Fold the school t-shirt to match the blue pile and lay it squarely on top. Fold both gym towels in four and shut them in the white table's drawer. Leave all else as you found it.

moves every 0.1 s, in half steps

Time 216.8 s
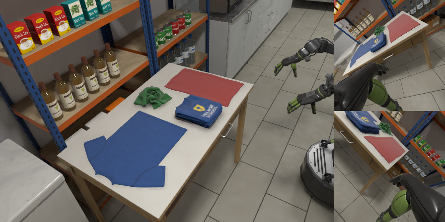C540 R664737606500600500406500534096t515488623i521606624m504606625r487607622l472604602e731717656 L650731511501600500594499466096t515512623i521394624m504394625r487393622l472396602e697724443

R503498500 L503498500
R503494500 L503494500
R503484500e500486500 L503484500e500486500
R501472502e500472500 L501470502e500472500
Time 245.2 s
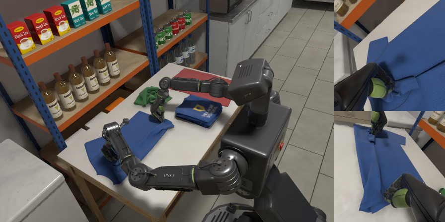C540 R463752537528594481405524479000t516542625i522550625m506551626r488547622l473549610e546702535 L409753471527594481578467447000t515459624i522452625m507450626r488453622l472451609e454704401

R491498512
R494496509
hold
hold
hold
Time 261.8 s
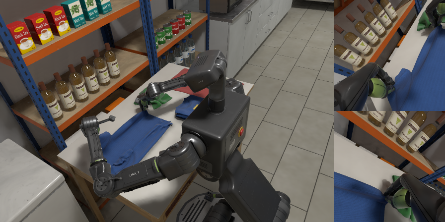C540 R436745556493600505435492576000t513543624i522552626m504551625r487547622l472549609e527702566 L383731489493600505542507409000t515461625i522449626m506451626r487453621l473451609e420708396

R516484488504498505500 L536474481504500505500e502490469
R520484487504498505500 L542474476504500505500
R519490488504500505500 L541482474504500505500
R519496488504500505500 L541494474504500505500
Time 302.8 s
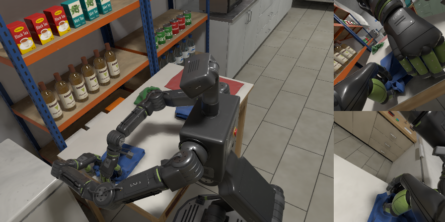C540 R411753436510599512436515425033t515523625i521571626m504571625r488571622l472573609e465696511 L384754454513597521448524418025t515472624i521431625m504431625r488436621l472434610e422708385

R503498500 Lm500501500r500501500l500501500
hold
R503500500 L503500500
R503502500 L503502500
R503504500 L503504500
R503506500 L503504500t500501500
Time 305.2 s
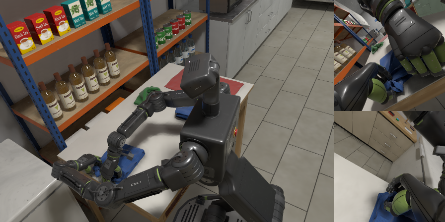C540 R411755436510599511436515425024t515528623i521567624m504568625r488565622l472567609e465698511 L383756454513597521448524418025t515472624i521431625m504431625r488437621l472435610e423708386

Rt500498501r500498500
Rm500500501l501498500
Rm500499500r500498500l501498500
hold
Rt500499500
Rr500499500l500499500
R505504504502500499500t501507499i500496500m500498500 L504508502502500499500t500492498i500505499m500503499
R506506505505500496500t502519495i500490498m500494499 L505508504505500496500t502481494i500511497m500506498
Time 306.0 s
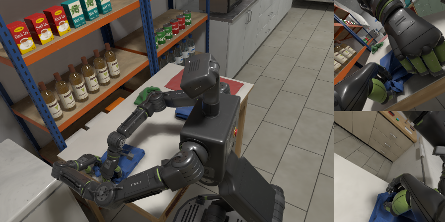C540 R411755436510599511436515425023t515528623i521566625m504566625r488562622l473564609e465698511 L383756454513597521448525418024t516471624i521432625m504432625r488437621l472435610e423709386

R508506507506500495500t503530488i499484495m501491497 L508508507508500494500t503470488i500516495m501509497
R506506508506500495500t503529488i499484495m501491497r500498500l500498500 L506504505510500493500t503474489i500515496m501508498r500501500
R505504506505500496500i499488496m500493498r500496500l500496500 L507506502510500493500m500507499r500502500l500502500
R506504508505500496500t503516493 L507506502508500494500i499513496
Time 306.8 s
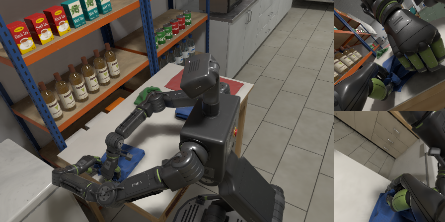C540 R412756437516597518437524426000t517546620i522559624m505557623r488556622l473558609e464696509 L384757456522591534451541423001t517454619i521438625m504438624r488441621l473439610e424712389

R510508510506500495500t502519490i498484494m500493498r500498500l500498500 L506508505506500495500t502481491i499517494
R508510511506500495500i499483494 Lt502481490m500508497r500502500l500502500
R506508511506500495500t503520490m500493497 L505506504t502480490i499517493m500509497
R507508510m500492497r500498500l500499500 Li499518493
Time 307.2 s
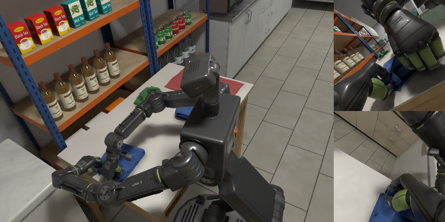C540 R413756438518596521438528427000t517545620i522558624m504556624r488555622l472556609e464696507 L385757457524590538452544424000t517454620i522438625m504439624r488442622l472441610e424712390

Rt502521489i498483493l500498500
R506508505t502521489 Lr500501500l500501500
R506506505t502522489m501493497r500499500 Li498518493
Ri497482493 Lt501480489
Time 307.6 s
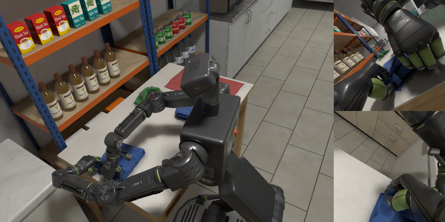C540 R413756438518596522438528427000t517545620i522558625m504555624r488553622l472555609e464695507 L385757457524590538452544424000t518454620i522438625m504439624r488443622l473442610e424712390

hold
Rr500499500 Lm501509497
Rm500492497l500499500
Rt504523488i500481492
Rr500499500
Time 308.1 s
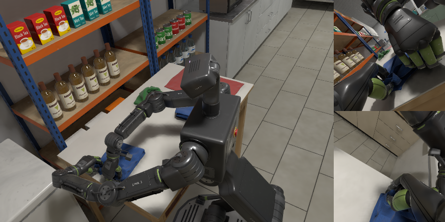C540 R414755438519596521438528427000t515545621i520558625m503555624r488552622l472554609e464695507 L385757457523590538452544424000t518454620i522438625m504439624r488443622l473442610e424712390

Li498519493
R500504507i500480492 L506504501
R502498509 L507498502
R504490509 L506490505t502479489m500509497r500501500
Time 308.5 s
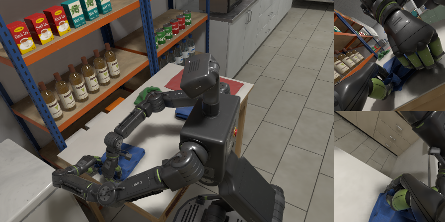C540 R413755439519596522438529427000t517546621i524558626m503554624r488552622l472554609e464695508 L385757457524590537452544424000t517454620i520438625m504440624r488444622l473442610e424713389

R506480505t502524488m501492497r500499500l500499500 L506482505
R506472505m501492496 L506474505l500501500
R506470505r500498500 L508470504i500520493m500509497
R505472504i495479491m501491495l500499500 L508470504r500501500
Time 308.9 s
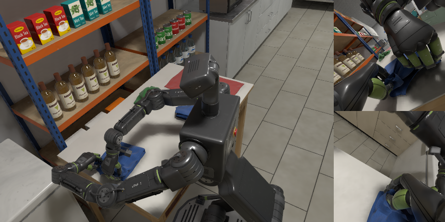C540 R414750440519596522438529427000t517547621i525558626m504555625r488551622l472553609e464693509 L386752458524590537452544424000t517454620i520438626m504440625r488444622l472443610e424712387

R505472504t502523487m501491496 L505472504t502478488i500520492m501509496
R505476504 L504476505t502477488i499520492m501510496l500501500
R504480505t502524487 L505480504r500501500
R504486502l500499500 L504486502
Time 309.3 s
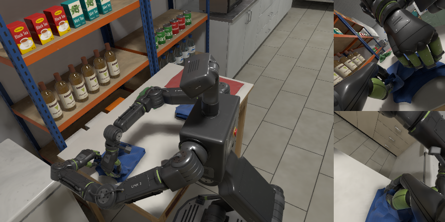C540 R415746441519596522438529427000t517547621i524558626m504554625r488550622l472552609e464691510 L386747458524590537452544424000t516454621i519438626m504441625r488445622l472444610e423711386

Li500521492l500501500
R503498500m501490496 Lt503476488r500501500
hold
Rm501490495r500499499 Lt503476487
Ri495478491 Li500522491m501511495r500501500l500501500
hold
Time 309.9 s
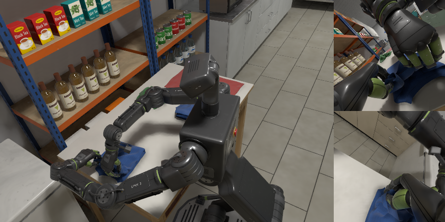C540 R415746440519596522438529427000t517546621i525557626m504554625r488549621l472551609e464690510 L386747458524590537452544424000t517454621i521438626m504441626r488447622l472445610e423710386

R504498502
Rt502525486
Rm501490495l500499500
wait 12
R508482511 L509482508
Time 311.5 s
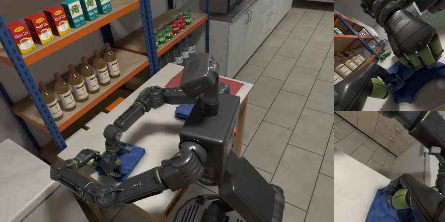C540 R415746441519596522438529427000t517546621i526556626m505554625r488549621l472550609e464690511 L386747458524590537452544424000t517454621i521438626m504441626r488447622l472445610e423710386

R513468520498498501500 L514466519498500501500
R516458528 L516454525
R520456533 L519452528497500502500
R520452533500498500500e510470537 L519450528497498502500
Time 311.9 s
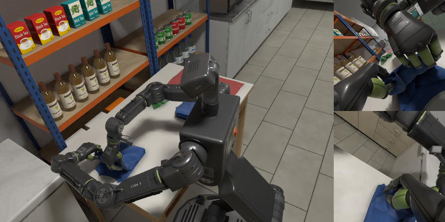C540 R418738446518596522438528427000t517546621i526556626m505554625r488549621l472550609e465687518 L389739463523591536452542423000t517454621i521438626m504441626r488447622l472445610e423709385

R520454533498496501500e511472534 L519450528497498502500e493478500
R520454533 L519450528
R520456533498498501500 L517450530498498504500
R518464531498498501500 L518460527497498502500
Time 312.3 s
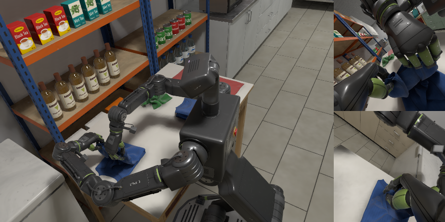C540 R421729453517596521440527425000t517546621i526556626m505554625r488549621l472550609e468682526 L392729469521592534452540422000t517454621i521438626m504441626r488447622l472445610e421704386

R518466527498496501500 L515464524497498502500
R514472522498496501500 L513470520497498502500
R512478519498496501500 L511476514495498504500
R511484514 L508484511
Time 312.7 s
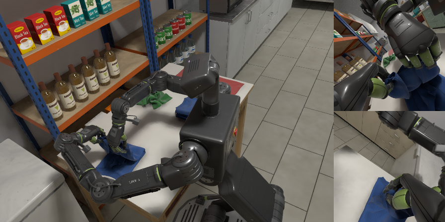C540 R424723458515597520441525423000t517546621i526556626m505554625r488549621l472550609e470680531 L394723473518593531452536420000t517454621i521438626m504441626r488447622l472445610e420702387

R509490508498496501500 L506490508497500502500
R503502500 L502504499498498501500
R498516494502498499500 L497518490
R494534485503496498500 L491536482502498499500
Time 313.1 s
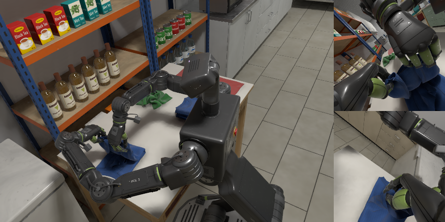C540 R424724458514597520443525422000t517546621i526556626m505554625r488549621l472550609e471680531 L394724473517594530453535419000t517454621i521438626m504441626r488447622l472445610e420702387

R490546477 L488548477
R489552476502496499500 L489554476502498499500e506520488
R489552478 L490552477504498499500e506518488
R493548480503498498500 L494546482504498499500
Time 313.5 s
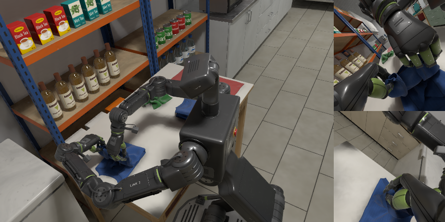C540 R421735453515596522445527421000t517546621i526556626m505554625r488549621l472550609e468686526 L391736468518593533454537419000t517454621i521438626m504441626r488447622l472445610e422706384

R495540484506500498500 L495540486504498499500
R496536485506500498500 L497536490503498498500
R496534488503500498500 L498534491505500496500
R497530490503500498500 L500530493505500496500
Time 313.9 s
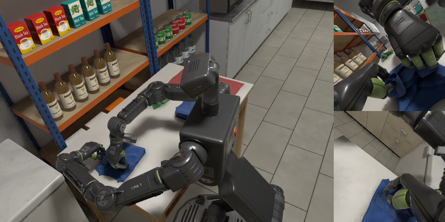C540 R420743450518595526446531422000t517546621i526556626m505554625r488549621l472550609e466690520 L390744465520591536456541420000t517454621i521438626m504441626r488447622l472445610e424711383

R498526491503500498500 L498528494503498498500
R500522493 L499522496503498500500
R499518496503500500500e497500490 L502518496503500500500
Re497494492 L503510498
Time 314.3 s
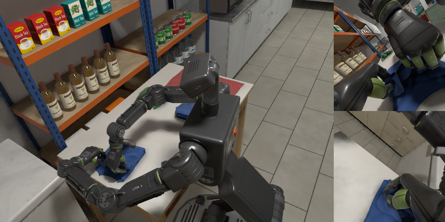C540 R419749448519594528447534422000t517546621i526556626m505554625r488549621l472550609e465692516 L389750464520590539457544421000t517454621i521438626m504441626r488447622l472445610e425714383

hold
R503496500
hold
hold
R500498497 L500498497
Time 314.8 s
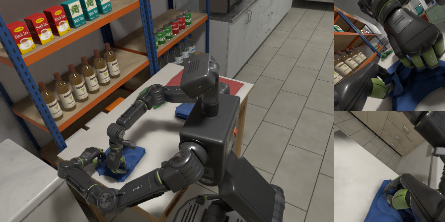C540 R419749448519594528447534423000t517546621i526556626m505554625r488549621l472550609e465691516 L390750464521590539457544421000t517454621i521438626m504441626r488447622l472445610e425714383

R497500492 L497498492
R495500486 L494498489
R494500485 L495500486
R492500483 L494500485
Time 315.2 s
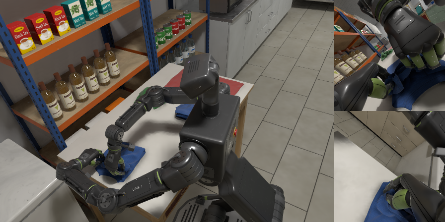C540 R417749445519594528447534423000t517546621i526556626m505554625r488549621l472550609e464691513 L388750462520590539456544421000t517454621i521438626m504441626r488447622l472445610e425714383

R492500483 L494502485
R495500486 L496500488
R496500491 L498498491
L499498496
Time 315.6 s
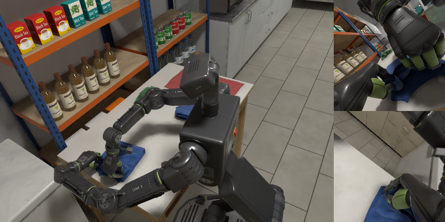C540 R415750442519594528447534423000t517546621i526556626m505554625r488549621l472550609e463692509 L386751459521590539457544421000t517454621i521438626m504441626r488447622l472445610e425714383

R502498499
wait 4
Rt502524487m500490495
Rt500514493i494487494m500497497r499506501l499506501 Lt501487493i499515494m500505497r499495500l499495500
Rt498492500i495503498m499509499r500511501l499515501 Lt499508501i500500498m500494499r499486501l499488500
